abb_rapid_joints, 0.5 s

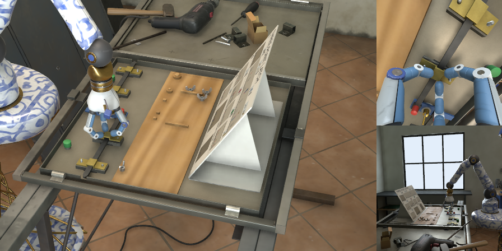R joints -15 21 -25 123 5 34 168, 442 -70 925, 6 -11 -99, -100 0 -6, 24, tips 0 -21 133, 17 9 132, -16 9 132. Torso joints 542. Base. Camera 1014 -1362 2024, -20 77 -61, 97 26 1
MoveAbsJ [-14.9,20.6,-24.6,123.5,4.9,33.7,168.3], vmax, fine, tool0;
g_MoveTo 23.7;
Set_thumb [0.0,-21.0,132.6];
Set_index [17.3,9.4,131.8];
Set_middle [-16.3,9.3,132.2];
Set_torso [541.9];
Set_base [0.0,0.0,0.0];

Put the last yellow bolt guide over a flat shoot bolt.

MoveAbsJ [-16.9,21.4,-27.0,123.6,7.0,33.3,166.6], vmax, fine, tool0;
g_MoveTo 9.1;
Set_thumb [0.0,-16.2,129.6];
Set_index [10.6,5.2,127.9];
Set_middle [-12.3,6.3,130.6];
